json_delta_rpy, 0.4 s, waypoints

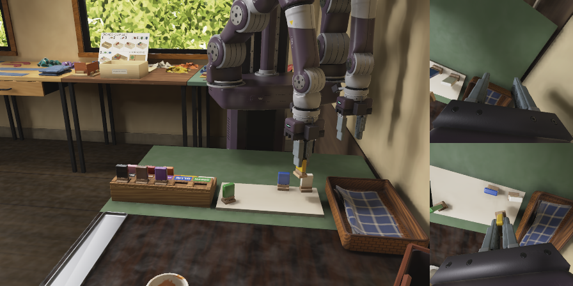R 391 -54 127, 1 0 -100, -10 100 0, 12. L 276 161 146, 0 0 -100, 5 100 0, 50. Base. Camera 1214 -479 525, -91 20 -36, 21 98 0

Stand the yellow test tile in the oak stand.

{"right": {"position": {"x": -18.2, "y": -41.9, "z": 18.2}, "rotation": {"roll": 0.1, "pitch": -0.1, "yaw": -17.4}, "grip": 0.10}, "left": {"position": {"x": 0.0, "y": -0.1, "z": 0.1}}, "base": {"forward": 0.2, "left": 0.0, "turn_left": 0.0}}
